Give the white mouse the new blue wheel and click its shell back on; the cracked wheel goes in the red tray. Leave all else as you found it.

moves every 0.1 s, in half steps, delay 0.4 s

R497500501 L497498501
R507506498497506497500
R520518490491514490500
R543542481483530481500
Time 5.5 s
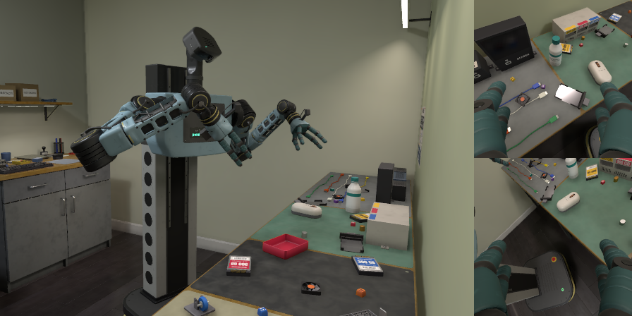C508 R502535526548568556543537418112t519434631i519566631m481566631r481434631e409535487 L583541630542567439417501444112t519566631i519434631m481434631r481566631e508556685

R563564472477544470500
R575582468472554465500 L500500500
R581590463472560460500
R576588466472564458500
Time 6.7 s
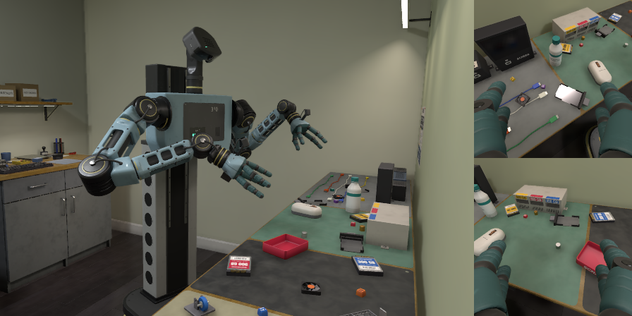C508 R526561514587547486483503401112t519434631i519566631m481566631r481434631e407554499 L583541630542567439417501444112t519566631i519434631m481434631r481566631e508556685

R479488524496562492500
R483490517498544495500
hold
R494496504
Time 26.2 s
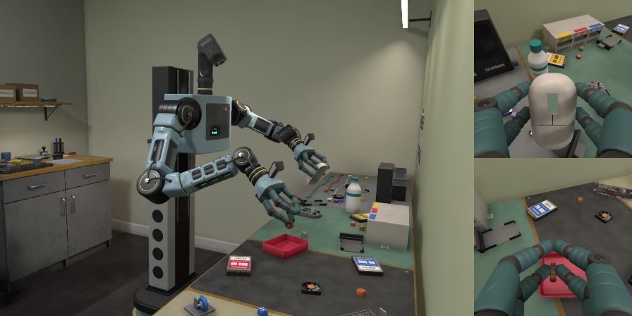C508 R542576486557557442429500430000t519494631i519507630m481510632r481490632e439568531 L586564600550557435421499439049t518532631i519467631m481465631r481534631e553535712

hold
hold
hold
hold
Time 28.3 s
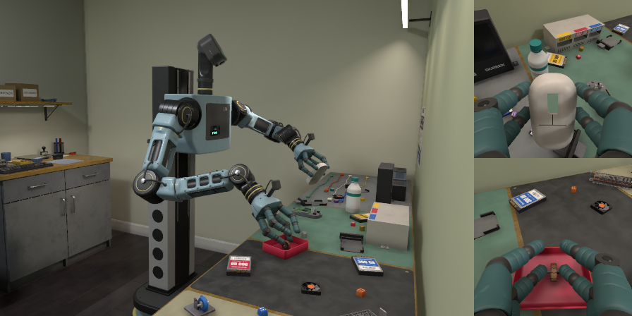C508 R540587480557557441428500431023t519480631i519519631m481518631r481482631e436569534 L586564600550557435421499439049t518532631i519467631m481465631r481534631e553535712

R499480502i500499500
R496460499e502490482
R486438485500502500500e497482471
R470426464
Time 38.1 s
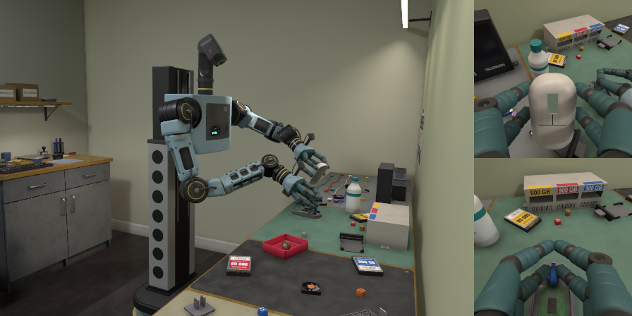C508 R576585561572547448442499419000t519495631i519508631m481510631r481490632e467578563 L586564601550557435421499439049t518532631i519467631m481465631r481534631e553535712

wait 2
Rt500500499i500498499m500495498r500505498 L493502491506498506500
R496496499t500492500i500505500m500502499r500498499 L486504480514496514500
R491482501t500485501i500513501m500509500r500491500 L478508467522492521500
R481466500t500484501i500514501m500511500r500488500e498500493 L472510458528490527500
R462454476503502503500t500490500r500490500e485502482 L470512453533488531500
R445450446504502506500t500506500i500495500m500495500r500506500e471504468 L467512450535488534500
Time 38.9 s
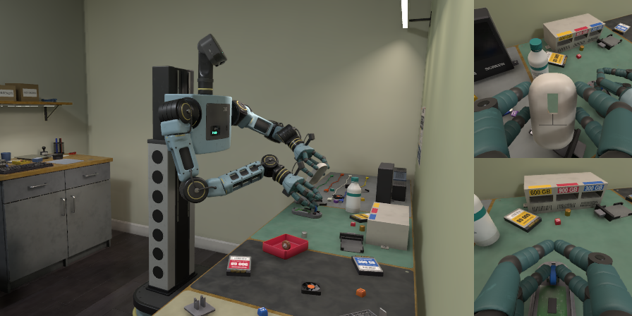C508 R576585561572547448442499419000t519494631i519508631m481511631r481490632e467578563 L586564600549559436421499439049t519532631i519467631m481465631r481535631e553536712

R433460414508504507500t500506500i500494500m500495500r500506500e456504457 L466514447537488534500e535498379
R426470393507506509500t500506500i500494500m500495500r500506500e447502447 L464516447537488534500
R427478384509506510500t500506500i500494500m500495500r500506500e446498444 L465520445537488534500
R430482388507506509500t500506500i500494500m500495500r500506500e449494448 L463522444535488534500
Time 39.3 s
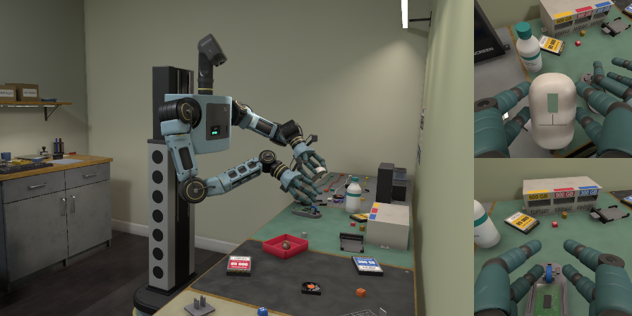C508 R572580560571548449442499419027t519478631i519521632m481520631r481479631e466578562 L582567594542574449425497434049t519532631i519467631m481465631r481535631e559539700

R442486407506506508500t500506500i500494500m500495500r500506500e458494457 L461526442535488534500
R457490431504504506500t500506500i500494500m500495500r500506500 L460530439535488534500
R474492459t500505500i500494500m500495500r500505500 L457534436535488534500
Rm500495500 L457536436533488533500
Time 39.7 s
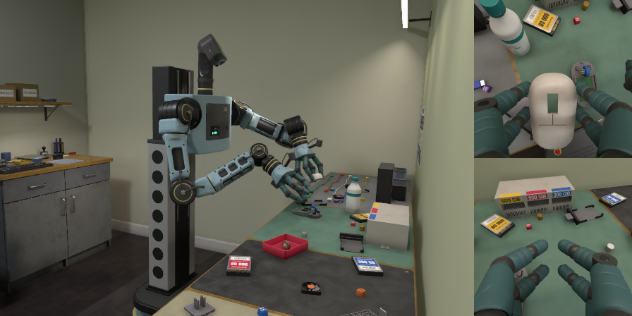C508 R561576544567554449440500420009t519488632i519513632m481513631r481488632e458578555 L577570586529590467430497428049t519532631i519467631m481465631r481535631e564539680

Rt500505498i500493497m500495498r500506497 L461532443528490529500
Ri500494497r500506498 L467528454522492523500
Rt500504498m500496498r500505498 L478518473
Rt500504498i500493497m500495498r500506498 L490508488506498506500
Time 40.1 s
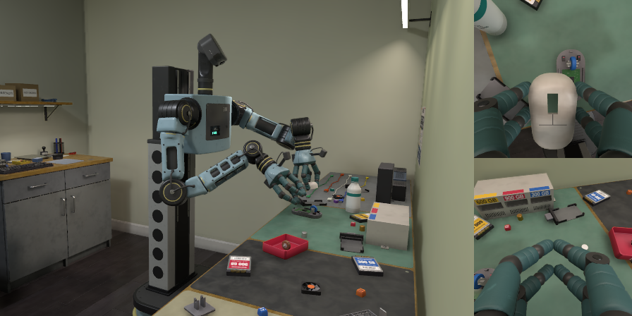C508 R555574533565557450439500421000t519494632i519507632m481508632r481494632e452577549 L570576576512598487436498423049t519532631i519467631m481465631r481535631e563538660

hold
Rm500494498r500506497
L499500502498500499500
Rm500495498
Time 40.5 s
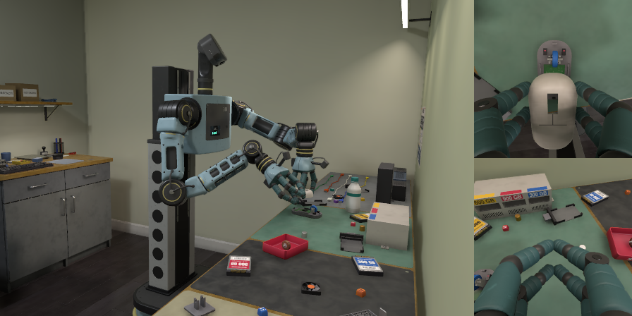C508 R554574532565557450438500421000t519495632i519507632m481507631r481495632e452577549 L565580569500600500439500421049t519532631i519467631m481465631r481535631e558536645

Ri500494497
Rt500503498
Rr500505497
hold
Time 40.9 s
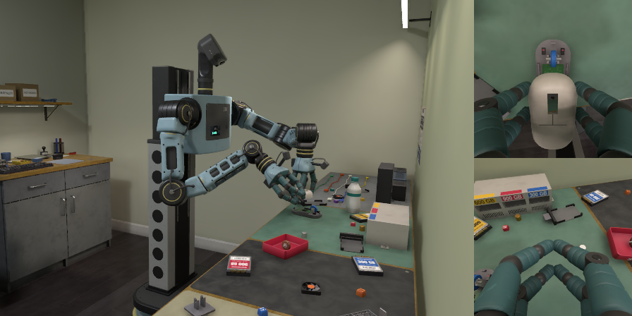C508 R555574532565557450438500421000t519495631i519507632m481507631r481495631e452577549 L565580569500600500439500420049t519532631i519467631m481465631r481535631e558536645

R499500502 L501498503
hold
Rr500505498
hold
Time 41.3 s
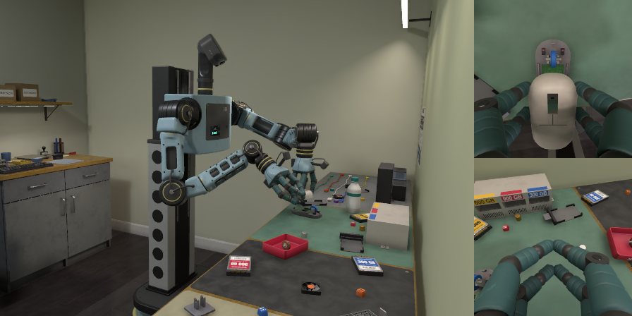C508 R555574532565557450438500421000t519494631i519506631m481507631r481495631e452577549 L565580569500600499439500420049t519532631i519467631m481465631r481535631e558537645

Rt500503499
Ri500495498
hold
Rm500496498
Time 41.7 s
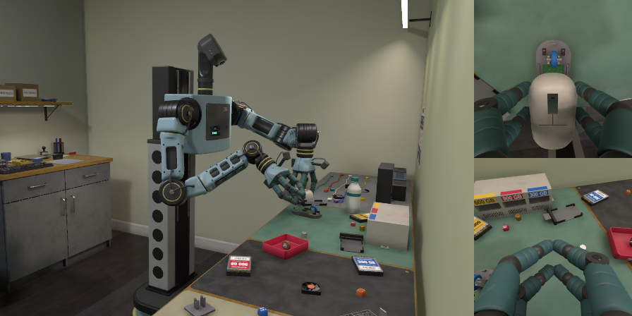C508 R555574532565557450438500421000t519494631i519506631m481507631r481494631e452577549 L566580569500600499439499420049t519532631i519467631m481465631r481535631e558537645

Rr500505498
Rt500502499i500496498
Rm500496498
hold
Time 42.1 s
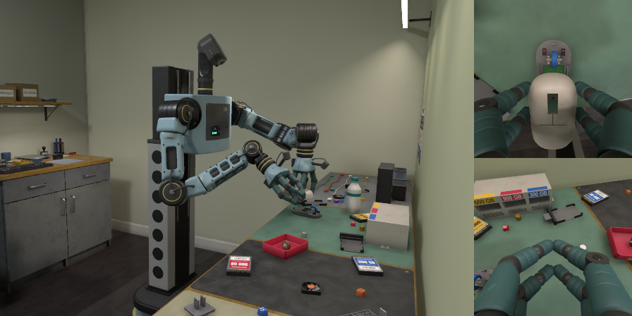C508 R555574532565557450438500421000t519494631i519506631m481507631r481494631e452577549 L566580569500600499439500420049t519532631i519467631m481465631r481535631e558536645

Rr500504498 L503500499
Rt500502498i500496498 L512506490502500501500
L525516479502502501500
L537532469
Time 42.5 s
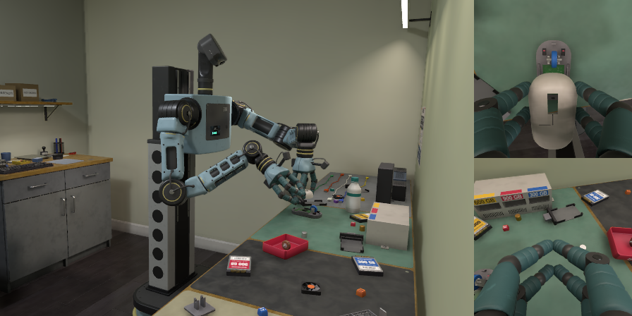C508 R555574532565557450438500421000t519494631i519506631m481507631r481494631e452577549 L566580569500600499439500420049t519532631i519467631m481465631r481535631e558536645

Rm500497498 L542546466503504499500
L532552475
R500498506 L517548487
R501500522499500497500r500504498 L508542496499500497500
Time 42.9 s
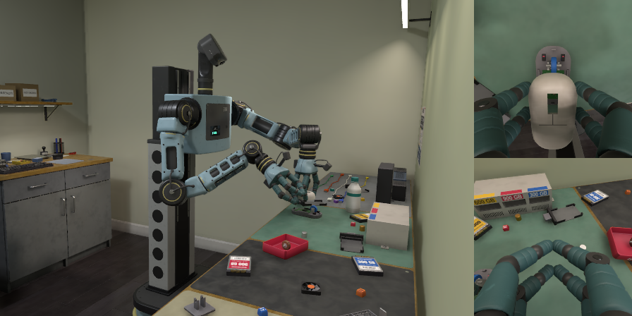C508 R555574532565557450438500421000t519493630i519506631m481507631r481494631e452577549 L568582567499600500439500421049t519532631i519467631m481465631r481535631e557536643

R502502543496500494500 L500532500
R503506573493500491500i500497498 L499522502
R505510599491500488500e500510542
R506512621488498487500e501510549 Lt499477495i501538485m501539486r501462487
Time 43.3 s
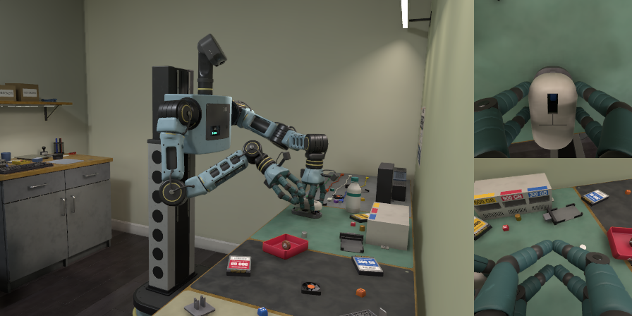C508 R555574533565557450438500421000t519493630i519506631m481508630r481495631e452577549 L573590563499600502438501422049t519532631i519467631m481465631r481535631e553535636

R506512632488498485500e506508553 Li501538485m501539486r501462487
R510514638486498485500e511508557 Li501538485m501539486r501462487
R517516629487498483500e520504556 Lt499477494i501538485m501539486r501462487
R539522599488498485500r500503498e535500544 Li501538485m501539486r501462487
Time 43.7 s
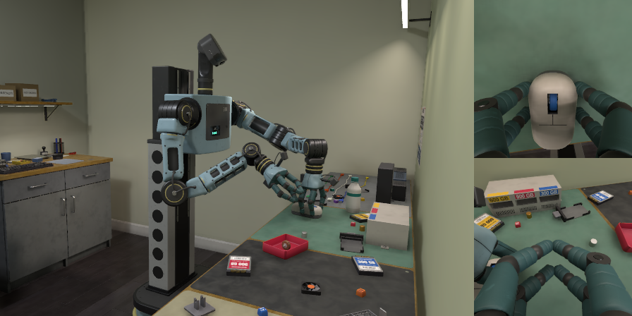C508 R555575544567552447438500421000t519493630i519506630m481508630r481495631e452578553 L573593563500600501438501421049t519532631i519467631m481465631r481535631e552536636

R557526561491498488500 Li501537485m501539486r501462487
R560524522 Lt500477494i501537485m501539486r501462487
R548520496 Li501537485m501539486r501462487
R528512487 Li501537485m501539486r501462487
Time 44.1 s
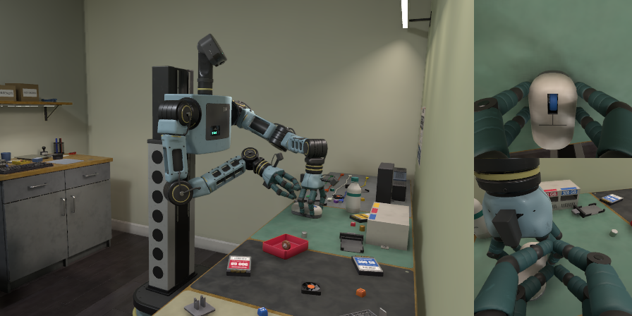C508 R557578564571542444438500421000t519493630i519506630m481508630r481495631e453580562 L573593563500600501438501421049t518532631i519467631m481465631r481535631e552536636

Li501537485m501539486r501462487
R503500497 Li501537485m501539486r501462487
Li501537485m501539486r501462487
Li501537485m501539486r501462487
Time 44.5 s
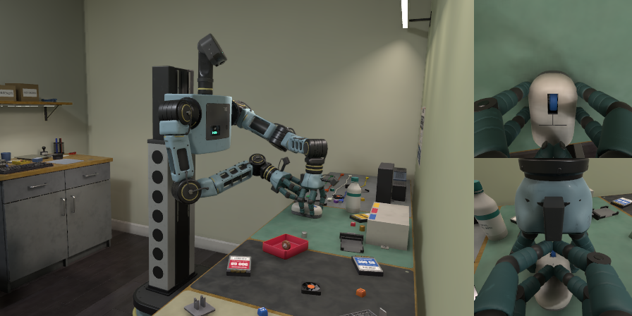C508 R566581569573538443439500421000t519493630i519506630m481507630r481494630e459579566 L573593563500600501438501421049t518532631i519467631m481465631r481535631e552536636

Li501537485m501539486r501462487
R500504500 Li501537485m501539486r501462487
R500510500 L500502500i501537485m501539486r501462487
R500516500 L500504500i501537485m501539486r501462487
R498520499 Li501537485m501539486r501462487
R498522499 L499506502i501537485m501539486r501462487
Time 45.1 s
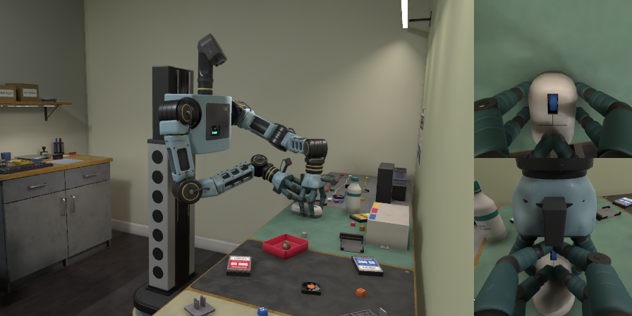C508 R567582568573538444439500421000t519493630i519506630m481507630r481494630e460579566 L573593563500600501438501421049t518532631i519467631m481465631r481535631e552536636

R498524499500500500500 L499506502500498500500i501537485m501539486r501462487
R498526499 L500508500i501537485m501539486r501462487
Rm500497499 Li501537485m501539486r501462487
R500516500 L500504500i501537485m501539486r501462487
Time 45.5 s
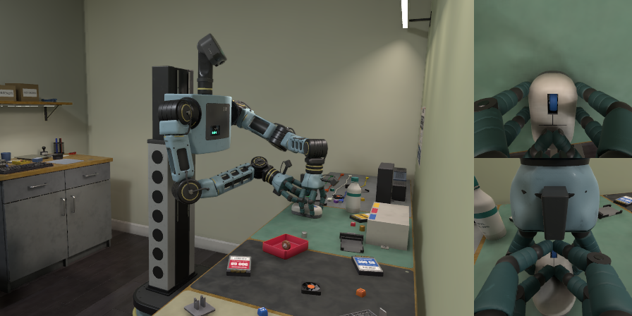C508 R567584568573538444439500421000t519493630i519506630m481507630r481494630e460579566 L573593563500600501438501421049t518532631i519467631m481465631r481535631e552536636

R497504501t500502499 L500502500i501537485m501539485r501462487
R494488504 L500498500
R486472510e499502502 L500496500i501537485m501539486r501462487
R474464518 L500492500
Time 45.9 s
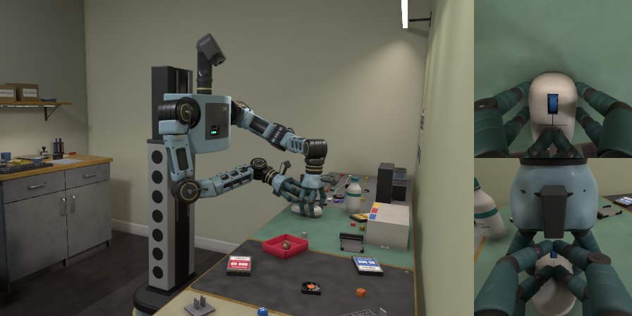C508 R567584568574536443439500421000t519493630i519506630m481507630r481494630e460579566 L573593563500600501439501421049t518532631i519467631m481465631r481535631e552536636

R465464528 L497488501
R461474531 L497488501
R465482528
R474490520
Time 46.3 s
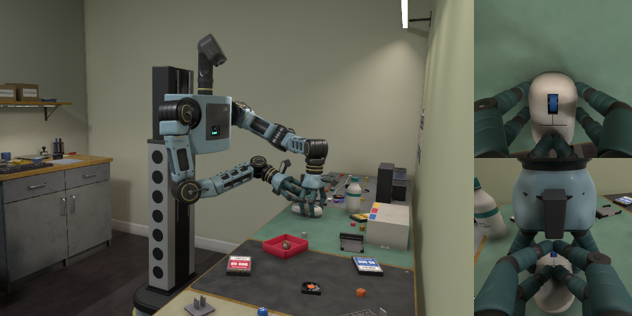C508 R566582569573538444439500421000t519493630i519506630m481507630r481494630e460579566 L573593563500600501439500421049t518532631i519467631m481465631r481535631e552537636

hold
R492498506
hold
Ri500497499
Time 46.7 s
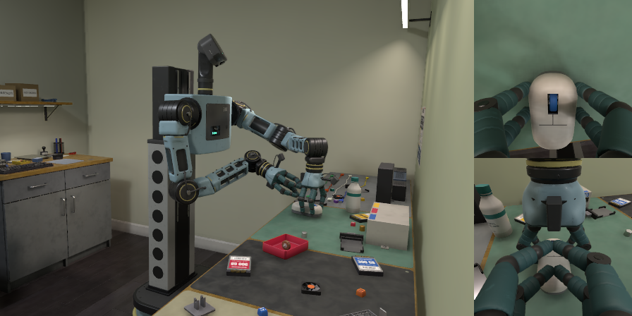C508 R561578573573538444439500421000t519493630i519506630m481507630r481494630e457580568 L573592563500600501439501421049t518532631i519467631m481466631r481535631e553536636

hold
hold
hold
L497496501
Rr500504499
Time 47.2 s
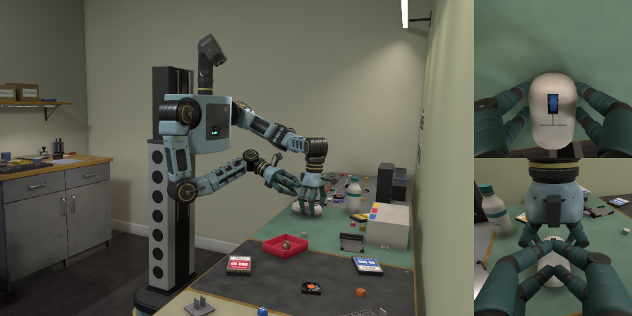C508 R559578574573538444439500421000t519493630i519507630m481507630r481494630e456580568 L573592563500600501439501421049t518532631i519467631m481466631r481535631e553536636

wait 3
R497498503 L497502501
R494498506 L497506501
R488498509 L497508501
R485496512t500501500i500498499m500497499r500503499 L499508502t500482496i501529491m501530491r501470492
R480494514t500489503i500510502m500509502r500491502 Lt500494499i500510498m500511498r500490498
R477494517t500467504i500533504m500531504r500467504 L499500502t500501500i500499500m500499500r500501500
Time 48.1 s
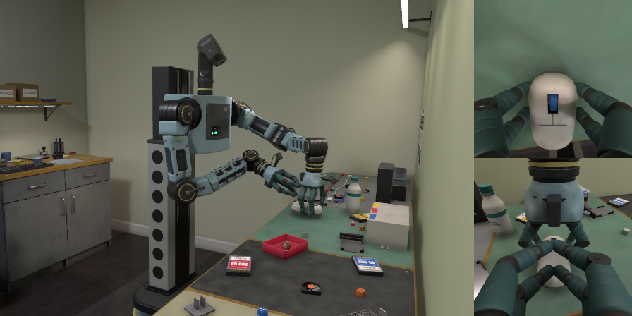C508 R559578574573538444439500421000t519493630i519507630m481508630r481495630e456580568 L573592563500600501439501421049t518532631i519467631m481466631r481535631e553536636

R474494520t500457501i500546501m500545501r500454501 L499484502t500503500i500497500m500497500r500503500
R471492521t500466498i500539498m500538498r500460498e489500502 L499466504498500499500t500505500i500496500m500495500r500504500e513484507
R470490523t500481497i500522497m500522497r500477497 L500440511495504496500t500517500i500483500m500484500r500516500
R471490521 L501426520489508490500t500518500i500482500m500483500r500516500
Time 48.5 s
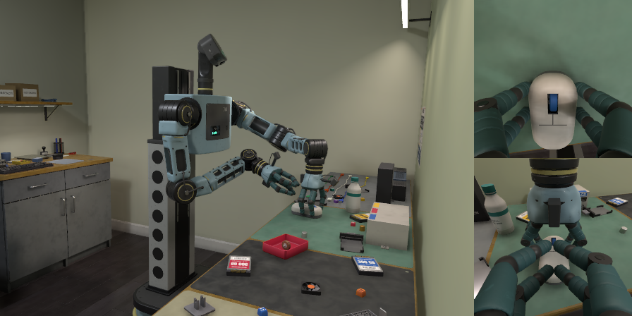C508 R557577576573538444439500421008t519487632i519511632m481512631r481490632e455580569 L573593563500600501439501421051t519533631i519466631m481465631r481536631e552537636

R473492522t500498499i500503499m500503499r500497499 L504430531483514483500t500512500i500487500m500488500r500512500
R476494519i500501499 L507440541478518479500m500495500r500505500
R479494516 L509452546475520476500m500499500
R483494513i500499500 L510458550475520476500
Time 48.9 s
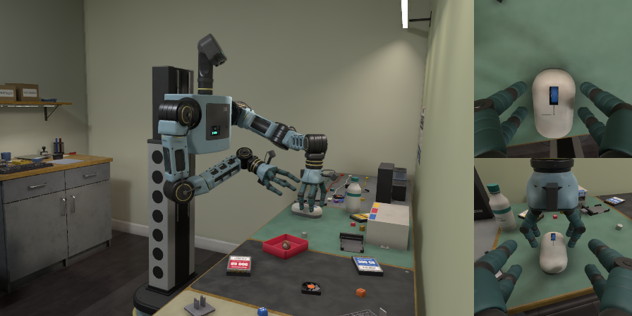C508 R553576579573538444439500421090t519447632i519553632m481552632r481448632e452580570 L573588564501600499438500422073t519545631i519456631m481454631r481545631e554535637

R486496510m500499500 L510460550473520475500
R491496507t500501500i500499500r500501500 L508460550473520475500
R494498506 L508462550473522475500
R497498503 L507464547475520476500
